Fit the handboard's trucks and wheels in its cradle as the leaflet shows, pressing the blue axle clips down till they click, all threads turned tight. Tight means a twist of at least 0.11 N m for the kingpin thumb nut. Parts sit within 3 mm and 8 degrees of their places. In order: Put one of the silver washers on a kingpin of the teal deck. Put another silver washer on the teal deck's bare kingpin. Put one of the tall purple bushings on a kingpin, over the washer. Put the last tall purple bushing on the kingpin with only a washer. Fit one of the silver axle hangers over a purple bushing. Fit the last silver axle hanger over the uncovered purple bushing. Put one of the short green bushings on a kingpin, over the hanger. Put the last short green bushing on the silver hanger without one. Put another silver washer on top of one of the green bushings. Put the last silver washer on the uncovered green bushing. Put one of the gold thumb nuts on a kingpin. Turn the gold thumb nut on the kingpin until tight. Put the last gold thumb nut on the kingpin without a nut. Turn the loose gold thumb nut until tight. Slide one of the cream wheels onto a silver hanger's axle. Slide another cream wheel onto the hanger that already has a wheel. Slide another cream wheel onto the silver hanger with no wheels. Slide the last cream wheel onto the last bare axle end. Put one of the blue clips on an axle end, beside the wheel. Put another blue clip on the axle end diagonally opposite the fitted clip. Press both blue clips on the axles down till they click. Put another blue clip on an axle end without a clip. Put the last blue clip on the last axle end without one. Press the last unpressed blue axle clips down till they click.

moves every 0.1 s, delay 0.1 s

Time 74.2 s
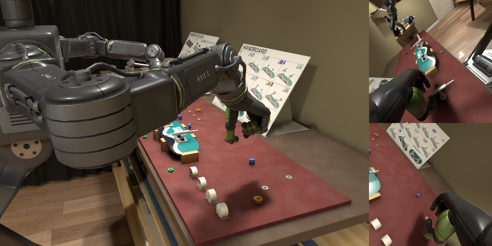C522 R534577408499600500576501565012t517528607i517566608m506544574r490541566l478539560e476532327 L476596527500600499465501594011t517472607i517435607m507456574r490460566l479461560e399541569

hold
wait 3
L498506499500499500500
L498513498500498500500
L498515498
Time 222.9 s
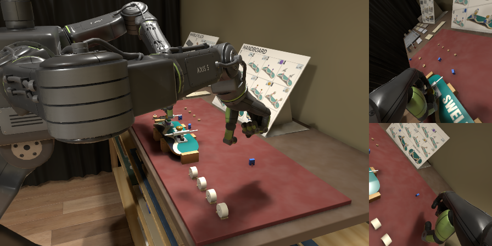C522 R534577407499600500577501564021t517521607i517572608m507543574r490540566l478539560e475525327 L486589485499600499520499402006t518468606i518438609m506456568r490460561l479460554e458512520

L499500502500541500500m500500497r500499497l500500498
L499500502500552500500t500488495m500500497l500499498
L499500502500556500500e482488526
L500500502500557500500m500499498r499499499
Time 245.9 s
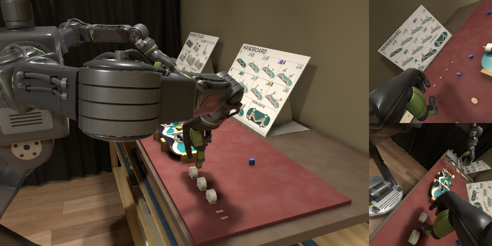C522 R507593417499600499461500592022t515521624i515573625m507543574r490541566l478539560e483528333 L481577549500600500400500499013t518473606i518433608m506456574r490460566l479461559e384528570

hold
hold
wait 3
R499507501500503500500
R498515502500506500500e501501501
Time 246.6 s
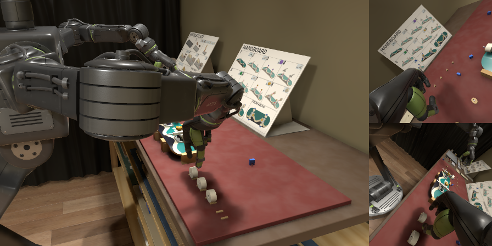C522 R507594417499600499463500593022t515521624i515573625m507543574r490541566l478539560e483529333 L481577549500600500400500499013t518473606i518433608m506456574r490460566l479461559e384528570

R497519501e502502502
R498517500500502500500t500504500i500495500
R499511500
R499504500i500495500
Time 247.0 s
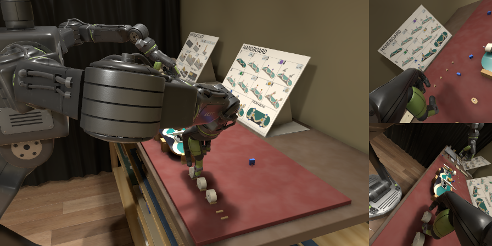C522 R506601418498600499467501594017t515524624i515570625m507543574r490541566l478539560e483530334 L481577549500600500400500499013t518473606i518433608m506456574r490460566l479461559e384528570

Rt500503500i500495500
Rt500503500i500495500
Rt500503500i500499500
Rt500503501i500501500
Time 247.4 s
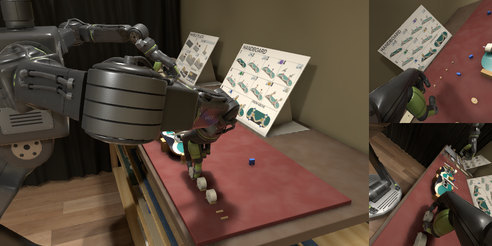C522 R506601418498600499467501594013t515526624i515567626m507543574r490541566l478539560e483530334 L481577549500600500400500499013t518473606i518433608m506456574r490460566l479461559e383528570

Rt500502500i501494499
Rt500507498i501488497m500500498r500500498l501500498
Rt501512496i502483495m500500497r500500497
Rt501513496m500500497l501500497
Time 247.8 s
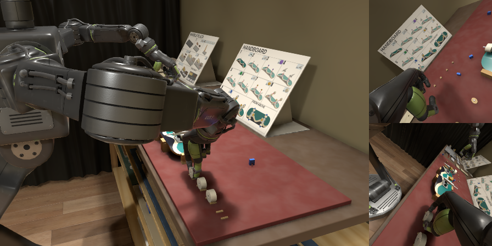C522 R506601418498600499467501594011t515527624i515565625m507543572r490541564l479539558e483530334 L481577549500600500400500499013t518473606i518433608m506456574r490460566l479461559e383528570

Rt501514496m500500497r500500497
Rm500500497r500500497l501500497
Rm500500497r500500497
Rm500500497r500500497l500500498
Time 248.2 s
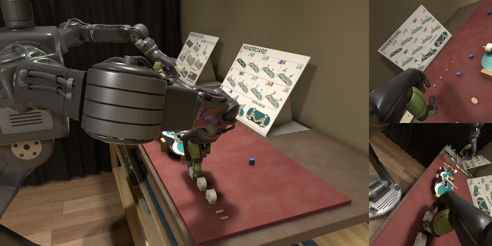C522 R506601418498600499467501594011t515528624i515565625m507543569r490540561l479539555e483530334 L481577549500600500400500499013t518473606i518433608m506456574r490460566l479461559e383528570

Rm500500497r500501497l500500498
hold
Rm500500497r500501498l500501498
hold
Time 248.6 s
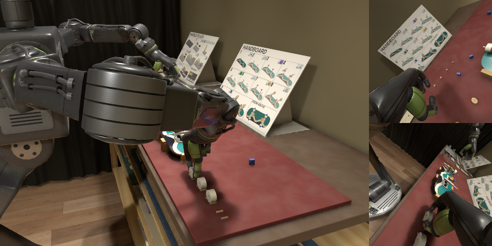C522 R506601418498600499467501594011t515528624i515565625m507543565r490541558l479540553e483530334 L481577549500600500400500499013t518473606i518433608m506456574r490460566l479461559e383528570

R500500498
Rm499501499r500501499l500501499
hold
hold
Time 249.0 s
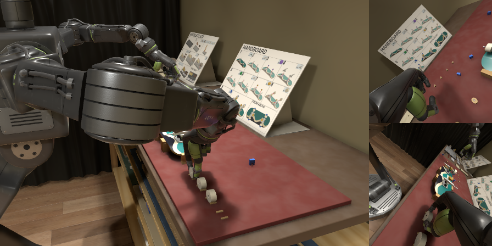C522 R506601418498600499467501594011t515528624i515565625m506544563r490542557l478541552e483530334 L481577549500600500400500499013t518473606i518433608m506456574r490460566l479461559e383528570

R499494499m500501500r499501499l500501499
R499487499
R499472500
R499460501
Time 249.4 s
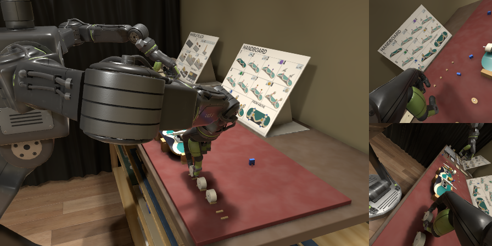C522 R506598417498600499467501594012t515528624i515565625m506545563r490543556l478542551e482529333 L481577549500600500400500499013t518473606i518433608m506456574r490460566l479461559e384528570

R496455506e498485500
R493458513e503483506
R487471527e510484513
R482485540e519486525
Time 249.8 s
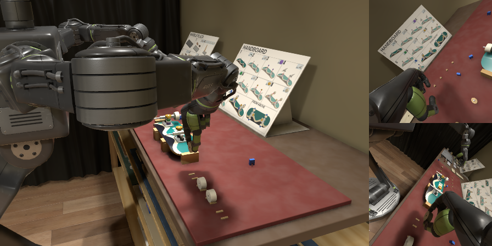C522 R503579424499600499467500594012t515528624i515565625m506545563r490543556l478542551e483522335 L481576549500600500400500499013t518473606i518433608m506456574r490460566l479461559e384528570

R479494548e523486532
R477497551e524486538
R476498552e523485543
R476498551501499499500e520483546
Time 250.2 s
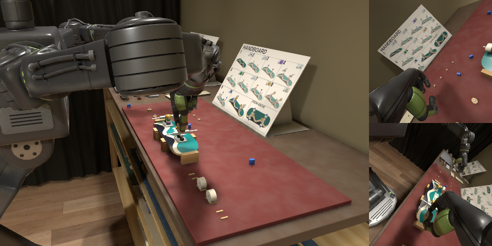C522 R495578443498600498467501594012t515528624i515565625m506545563r490543556l478542551e493516352 L481577549500600500400500499013t518473606i518433608m506456574r490460566l479461559e384528570

R476498551e517483550
R476498551501500500500e514485552
R477498552e511488554
R478499551e506488555
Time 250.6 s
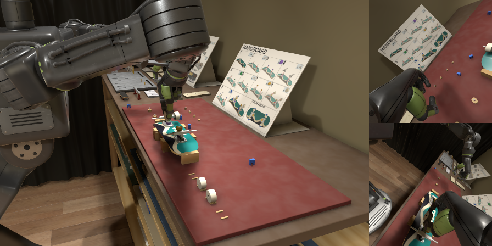C522 R485577465499600498466501594012t515528624i515565625m506545563r490543556l478542551e499509374 L481577549500600500400500499013t518473606i518433608m506456574r490460566l479461559e383528570

R481501543e502491548
R484502533e500495538
R491506519e501500523
R496510507e501503513
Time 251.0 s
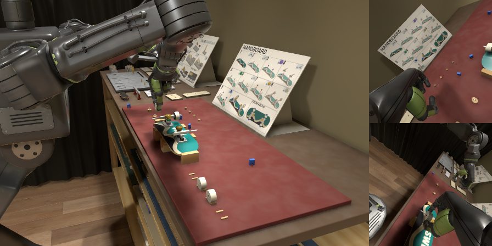C522 R477579484499600499466501594012t515528624i515565625m506545563r490543556l478542551e500506391 L481577549500600499400500499013t518473606i518433608m506456574r490460566l479461559e384528570

R499508501
hold
hold
hold
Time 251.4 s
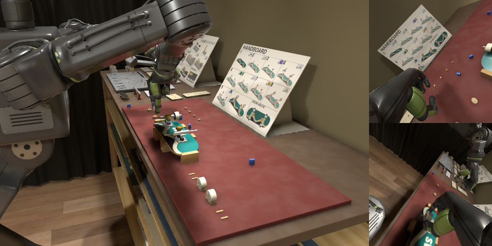C522 R477581484499600499466500594012t515528624i515565625m506545563r490543556l478542551e500507392 L481577549500600500400500499013t518473606i518433608m506456574r490460566l479461559e384528570

hold
hold
hold
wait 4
R492502497
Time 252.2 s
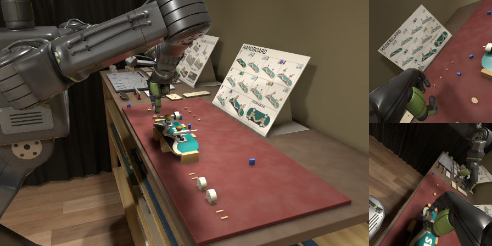C522 R477581484499600499466500594012t515528624i515565625m506545563r490543556l478542551e500507392 L481577549500600499400500499013t518473606i518433608m506456574r490460566l479461559e384528570

R484505496
R480511496500499500500
R482515497
R492515499
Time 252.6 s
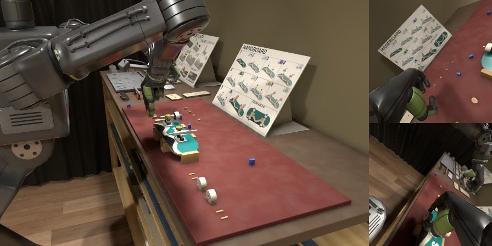C522 R469586483499600499465500594012t515528624i515565625m506545563r490543556l478542551e499505395 L481577549500600499400500499013t518473606i518433608m506456574r490460566l479461559e383528570

R503511501
R508506502
R507501501
R504499500
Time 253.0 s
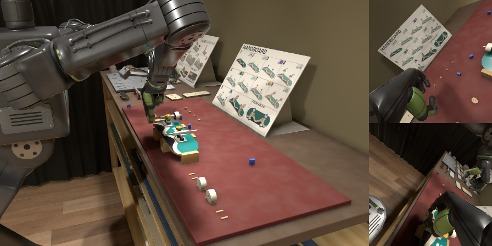C522 R472589484499600499465500594012t515528624i515565625m506545563r490543556l478542551e500508396 L481577549500600499400500499013t518473606i518433608m506456574r490460566l479461559e384528570

Re499498502
hold
hold
R505499501
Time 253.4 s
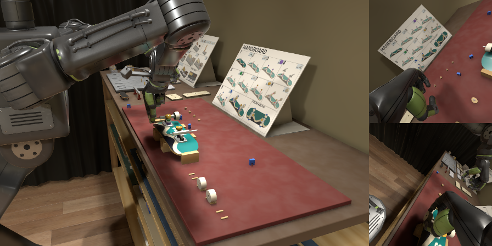C522 R472589484499600499465500594012t515528624i515565625m506545563r490543556l478542551e500507397 L481577549500600499400500499013t518473606i518433608m506456574r490460566l479461559e383528570

R510499503
R511499503
R509499502t501510497i502489497
R506499501t500503499i500496499
